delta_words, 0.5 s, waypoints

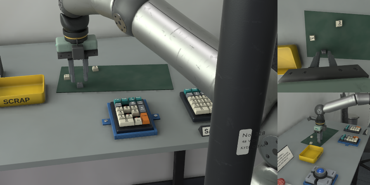R -172 612 1111, 0 100 0, 98 0 20, 26. Camera 647, 0 51 86, 100 0 0

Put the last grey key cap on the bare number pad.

R down 18 away 1 tipaway 0
